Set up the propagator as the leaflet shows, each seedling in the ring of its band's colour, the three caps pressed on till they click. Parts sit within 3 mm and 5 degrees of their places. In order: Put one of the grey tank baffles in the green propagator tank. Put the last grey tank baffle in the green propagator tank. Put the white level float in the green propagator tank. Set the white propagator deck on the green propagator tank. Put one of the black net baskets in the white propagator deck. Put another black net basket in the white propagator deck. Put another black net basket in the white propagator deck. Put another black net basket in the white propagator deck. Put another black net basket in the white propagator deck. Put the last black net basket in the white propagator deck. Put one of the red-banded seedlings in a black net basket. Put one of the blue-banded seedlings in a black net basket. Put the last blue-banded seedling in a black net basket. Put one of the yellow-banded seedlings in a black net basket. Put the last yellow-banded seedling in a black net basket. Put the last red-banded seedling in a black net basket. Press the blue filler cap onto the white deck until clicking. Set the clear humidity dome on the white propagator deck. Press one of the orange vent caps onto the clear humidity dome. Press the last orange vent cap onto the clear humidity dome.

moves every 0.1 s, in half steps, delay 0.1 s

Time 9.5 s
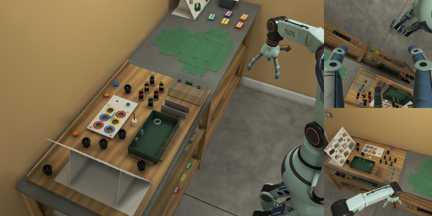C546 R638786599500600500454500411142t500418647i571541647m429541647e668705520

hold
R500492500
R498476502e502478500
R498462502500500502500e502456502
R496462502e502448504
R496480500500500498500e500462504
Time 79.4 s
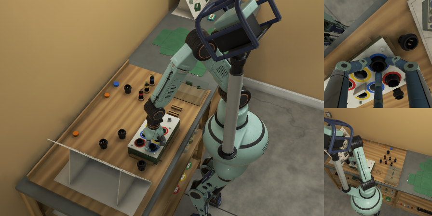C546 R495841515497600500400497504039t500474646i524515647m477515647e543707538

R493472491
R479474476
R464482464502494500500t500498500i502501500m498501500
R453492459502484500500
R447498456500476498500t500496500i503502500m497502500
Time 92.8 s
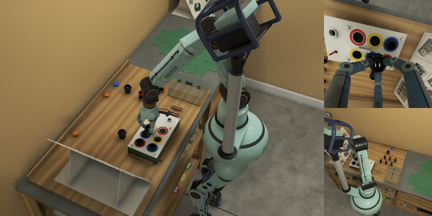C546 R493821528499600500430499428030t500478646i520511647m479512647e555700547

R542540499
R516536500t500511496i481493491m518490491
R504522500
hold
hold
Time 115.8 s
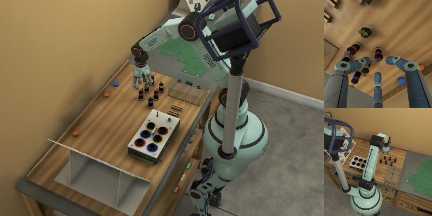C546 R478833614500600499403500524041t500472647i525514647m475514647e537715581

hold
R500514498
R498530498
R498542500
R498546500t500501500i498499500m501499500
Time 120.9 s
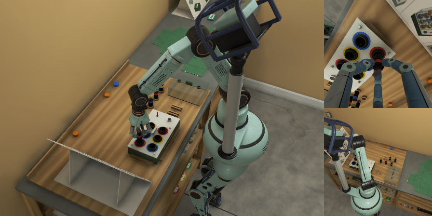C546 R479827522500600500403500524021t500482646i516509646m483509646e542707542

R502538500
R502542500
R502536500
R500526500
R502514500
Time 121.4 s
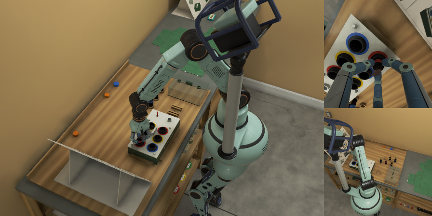C546 R480837522500600500403500524021t500482646i516509646m483509646e537711541

Ri487494494m512494495
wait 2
Rt500505498i494496497m506497497
Rt500499500i500499500m500499500
Rt500498500i502501500m498501500
Rt500496500i503502500m497502500
hold
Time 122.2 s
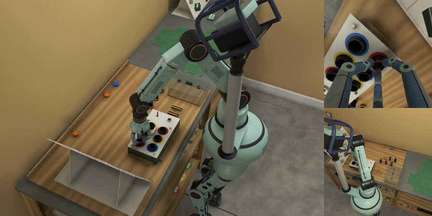C546 R480838522500600500403500524024t500481646i517510647m482510647e536711541

hold
Rt500498500
Ri501500500
R498490500
R500476500
R500462500
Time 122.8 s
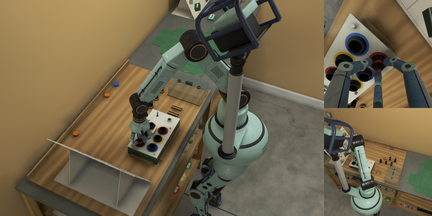C546 R480836522500600500403500524030t500477646i520512647m480512646e538710541

R500456500
R501458508
R504468522
R507478546t500499500i501501500m499500500
R510488573
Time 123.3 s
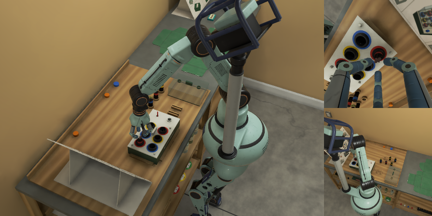C546 R480827524500600500403499524030t500477646i520512647m480512646e543707543

R513496597t500498500i502501500m498501500
R516502607
R518506607t500498500
R516506605m499501500
R516508607t500498500i502501500m499501500
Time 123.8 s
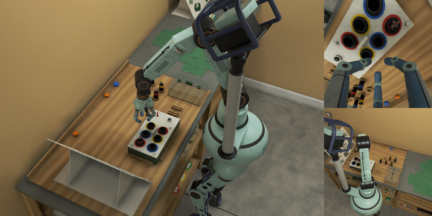C546 R484826550500600499403500524035t500475646i522513647m478513646e548703553

R516508609t500499500m499501500
R516510609t500499500m498501500
R516512607t500499500
R516514605t500498500i501501500
R515516601
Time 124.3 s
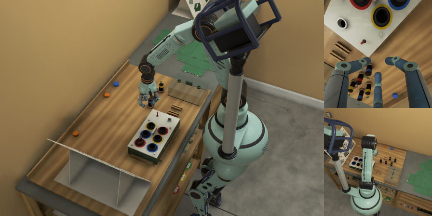C546 R488828579500600499403500524039t500473646i524514647m476514646e548704564

R511518585
R507520560
R504516534
hold
R500502502
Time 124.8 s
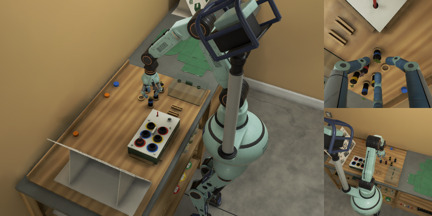C546 R491833599500600499403500524041t500471646i524514647m476514646e546707573

hold
hold
R500514500
R502528500
R502542500
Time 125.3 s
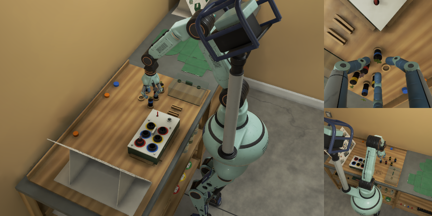C546 R491835599500600500403500524041t500471646i524514647m476514646e545708573

R502548500500500498500t500501500i499499500
R502542500t500504499i495497498m505497498
R500528500t500503500i498499500m502499500
R500514500t500503499i496497499m504498499
Rt500499501i501500501m498501501
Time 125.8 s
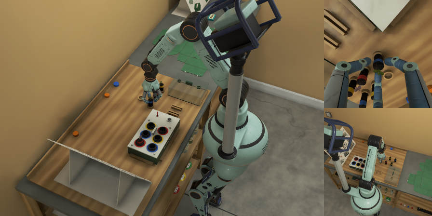C546 R492845599501600500403501524035t500474646i522513646m478513646e539713576

Rt500500501m499500501
Rt500503501i497498501m503498501
Rt500505500i496498500
Rt500506500i495497500m505498500
Rt500506500i495497500m505497500
Rt500505500i495498500m505497500
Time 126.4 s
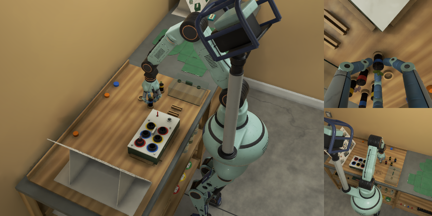C546 R492845599501600500403501524025t500479647i518510647m482511647e539713576

Rt500501499i499499499m501499499
Rt500504498i494497497m505497497
Rt500508496i490494494m510494494
Rt500511495i487493493m513493493
hold
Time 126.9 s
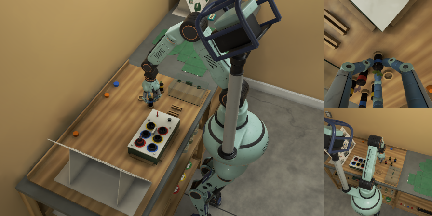C546 R492845599501600500403501524021t500481646i516509646m483510646e539713576

Rm512493494
Rt500509496i488493494
hold
R500498500
R500484500
R500466498
R501450492
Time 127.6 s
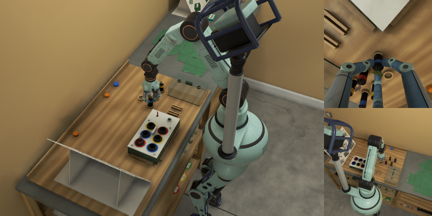C546 R492844599501600500403501524021t500482646i516509646m484509646e539712576

R502440482
R503438453
R504440425
R502448407500500500500
R503462401
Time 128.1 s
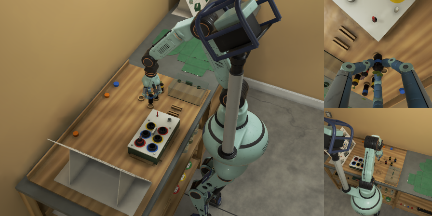C546 R492828589500600500403500524021t500482646i516509646m484509646e550704567

R505472395
R504478393
R502482391
R504486391
R504490391
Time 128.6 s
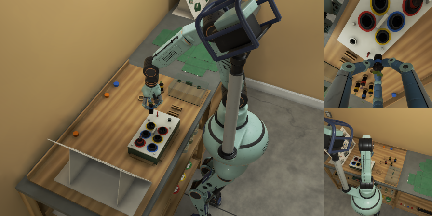C546 R493820561500600501403500524021t500482646i516509646m484509646e558699557

R504492391
R504494389
R502500391
R502508393
R503516403
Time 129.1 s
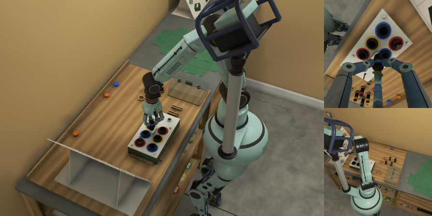C546 R494818531500600501403500524021t500482646i516509646m484509646e558699548

R503526431
R500530462
R500520484
hold
R500500500498500500500
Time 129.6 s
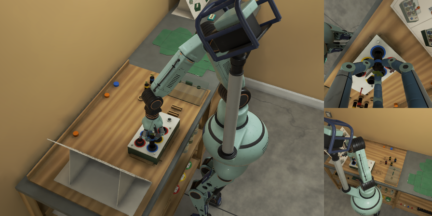C546 R495824515500600501403500524021t500482646i516509646m484509646e553702542

Rm513494494
R500502500
R500512500500500498500
R500524498502500498500
R498530498
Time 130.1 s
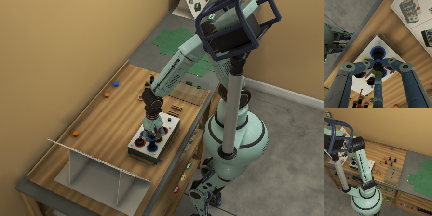C546 R495825515501600500403501525021t500482646i516509646m484510646e551703541

R500532498
R500538500
R500542500
R500536500
R502526500
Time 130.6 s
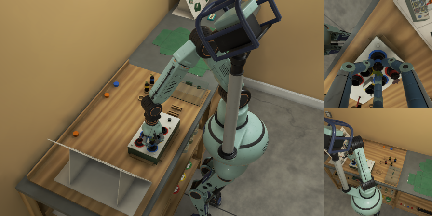C546 R495836515502600501403501525021t500482646i516509646m484510646e544707538

R502514502
hold
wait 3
Rt500505498i493497497m507496497
Rt500501500i499500500m501500500
Rt500498500i502501500m498501500
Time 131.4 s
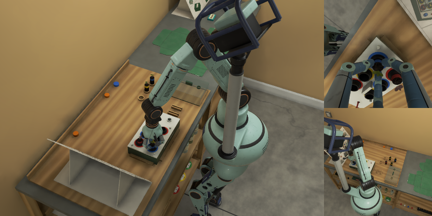C546 R495838515501600501403501524021t500482646i516509646m484510646e543707538

Rt500496500i503502500m497502500
hold
Rm498501500
Rt500498500i501501500
Ri501501500
R498492498i501501500m499500500
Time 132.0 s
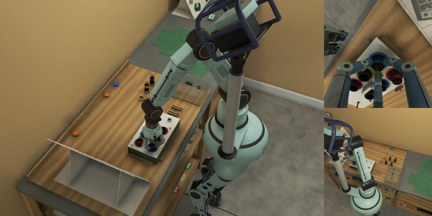C546 R495838515501600501403501524029t500477646i520511646m480512646e543707538

R498476498
R500462500
R502454502
R501456508
R499466524
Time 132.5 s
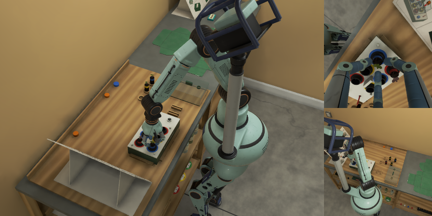C546 R495831515501600501403501524031t500476646i521512646m480512646e548704540

R499478548t500499500i501500500m499500500
R501488578500502498500
R499494601500504500500t500499500i501501500m499501500
R498498611
R498500613502502500500t500499500i501501500m499501500
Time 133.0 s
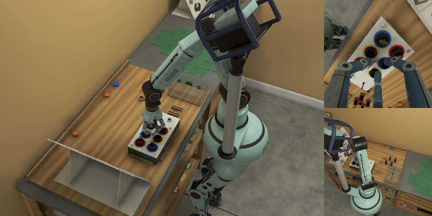C546 R495825531501600500403501526033t500475646i521512646m479512646e553701548

R498504613502504500500
R498506613t500499500
R498504613
R498504613502502500500t500499500i501500500m499500500
R498506613502504500500
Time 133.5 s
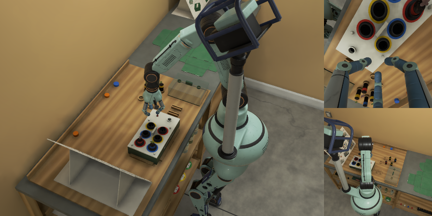C546 R494826562501600499404501528035t500474646i522513646m478513646e554701558

R498506613t500499500
R499506615504502502500m499501500
R499506615t500499500i501501500
R498506613502502500500
R498506613502504500500t500499500
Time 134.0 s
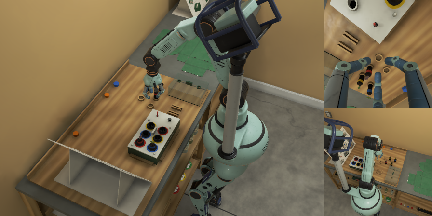C546 R494827593501600500405501530038t500473646i523513647m477513646e551703569

R497506615m499500500
R498508613502502500500t500499500i501501500
R498510613502504500500
R498510613t500499500m499501500
R498514609502502502500
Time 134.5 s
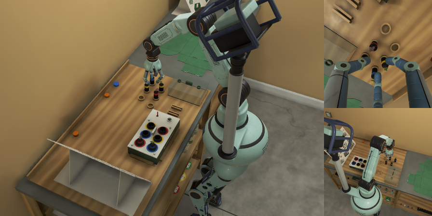C546 R494829627501600499406501533040t500472646i524514647m476514646e545712586

R498518593
R499520566502502500500
R498516540
hold
R500502502
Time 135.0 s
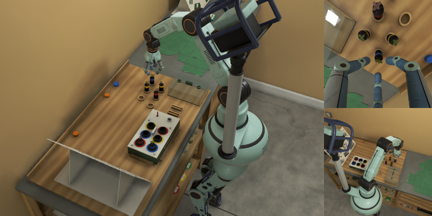C546 R494833645500600499406501534041t500471646i525515647m475515647e543719595

hold
R500500500
R498506500
R498518500
R498532500
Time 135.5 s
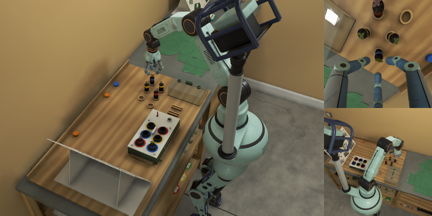C546 R494834645500600500406500534042t500471646i525515647m475515647e542720596

R498544498
R498546498t500501499i498498499m502499499
R500536498t500505499i494496498m506496498
R500522500500500502500t500501500i499499500m501499500
Rt500504499i495497498m505497498
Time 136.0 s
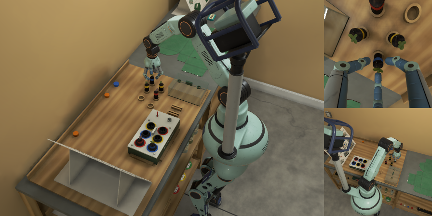C546 R493844645500600500406500534037t500473646i523513646m477513646e539724598

Rt500499501i500500501m500500501
Rt500503499i495497499m504498499
Rt500502501i499499502m501499502
Rt500503501i498499501m502499501
Rt500503501i498499501m502499501
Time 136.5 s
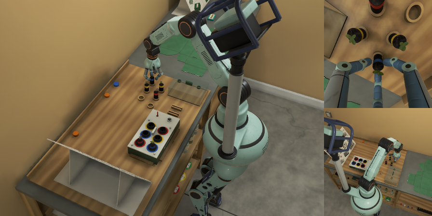C546 R493845645500600500406500534029t500476646i518511646m481511645e539724599

Rt500504500i496498500m504498500
Rt500505500i496498500m504498500
Rt500505500i495497500m504498500
Rt500502499i496498498m504498498
Rt500505497i491495495m508495495
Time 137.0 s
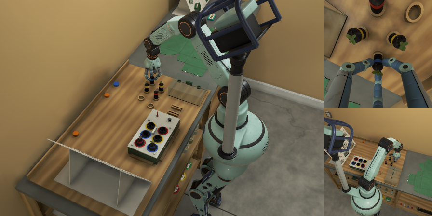C546 R493845645500600500406500534023t500480647i517510647m483510647e539724599

Rt500509495i487492492m513492493
Ri488493493m512493494
hold
hold
R500484500
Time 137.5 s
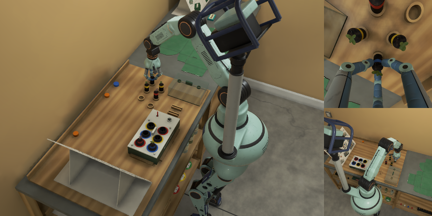C546 R493845645500600500406500534021t500481646i515509646m484509646e539724599

R500468500
R502452498
R501442490
R499430472500502500500
R497422450500504500500
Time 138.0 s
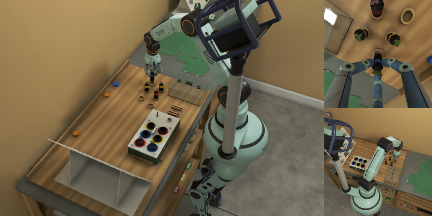C546 R493833644499600500406499535021t500481646i515509646m484509646e544717593

R494432428500506498500
R495448414498508498500
R494462406498508500500
R493472400498508500500
R493482396498508500500
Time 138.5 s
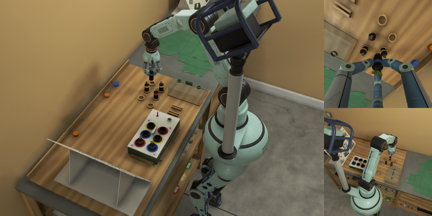C546 R492819625500600500408499540021t500481646i515509646m484509646e550707580

R493490396498508500500
R493494396498510498500
R493498396498510498500
R493498396498508500500
R493498396498508500500
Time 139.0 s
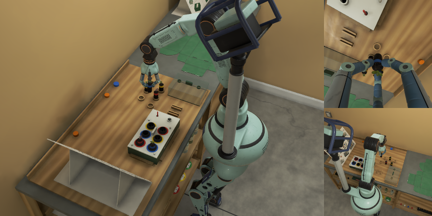C546 R490816593500600500412500548021t500481646i515509646m484509646e555701566

R492498394498508500500
R492500394498508500500
R492500394498510500500
R492502394498510500500
R493506396498508500500
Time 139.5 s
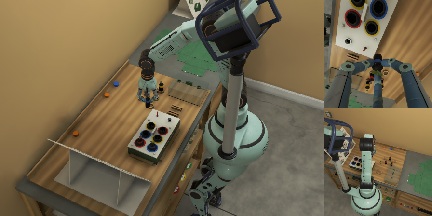C546 R488816568500600501416500555021t500481646i515509646m484509646e557700559

R493510396498508500500
R491518400498508500500
R492526410498506500500
R493530438498504500500
R496530466i489493494
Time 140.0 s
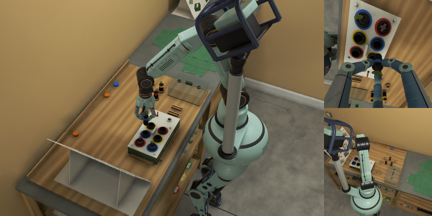C546 R486820539500600501421499561021t500481646i515509646m484509646e551702549

R499518488496502500500
R500506496
hold
hold
R500506500502500498500
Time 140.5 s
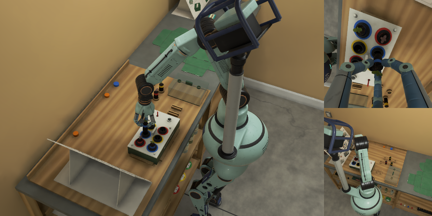C546 R486823536500600500421500562021t500481646i515509646m484509646e550703549

R500514498504500496500
R498520498
R498522500
R500526500
R502532500
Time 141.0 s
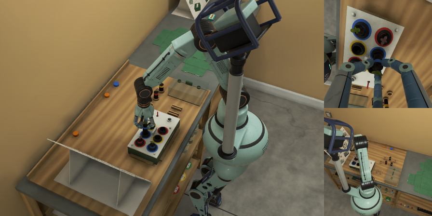C546 R486827536502600501421501562021t500481646i515509646m484509646e546704548

R500538500
R498538502
R500532500
R500522500500500500500
R500510500
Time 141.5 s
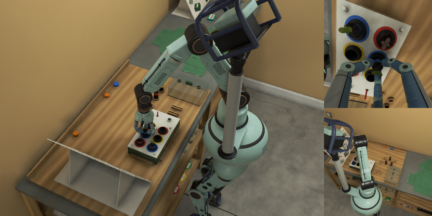C546 R486837536502600501421501562021t500481646i515509646m484509646e540708547

hold
hold
Rt500505498i495496497m506497497
Rt500501500i499500500m501500500
Rt500498500i502501500m498501500
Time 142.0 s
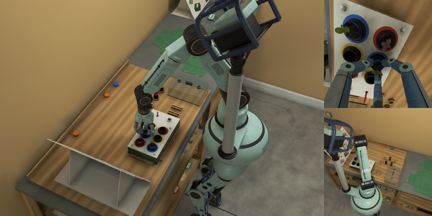C546 R486838536502600501421501562022t500480646i516509646m484509646e539709547

Rt500496500i503502500m496502500
hold
Rm498501500
Ri502501500m499501500
Ri502501500
R500492500m499501500
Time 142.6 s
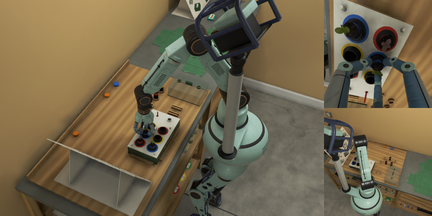C546 R486838536502600501421501562030t500476646i520511646m480512646e539709547

R500476500
R500460500
R502452500
R501458510
R499470526
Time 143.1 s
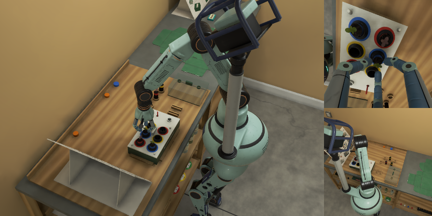C546 R486829536502600501421501562032t500476646i521512646m479512646e546705548

R500480552t500499500i501501500m499500500
R499490583
R499496603t500498500i501501500
R500500611m499501500
R500504613502500502500i501501500m499501500
